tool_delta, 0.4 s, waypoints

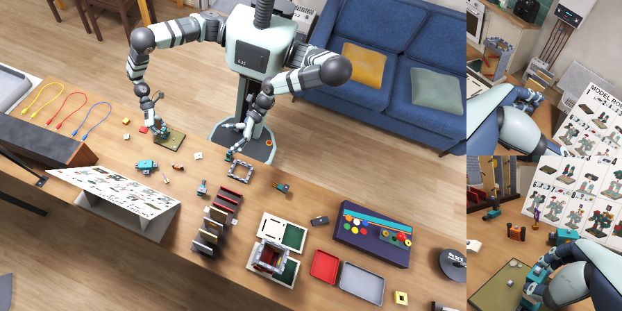R -267 1079 664, 60 78 -17, -30 2 -95, 16, tips 16 24 104, 20 53 105, 5 52 104, -8 36 47. L 30 846 494, -93 29 -21, -28 -22 93, 81, tips 13 10 103, 18 -89 104, 3 -89 105, -11 -90 102. Base. Camera 1154, 5 89 45, 100 -6 0

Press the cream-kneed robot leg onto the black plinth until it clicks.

R492498507502499500485t501531486i498485494m499485493r500499500 L500499502 B500500500
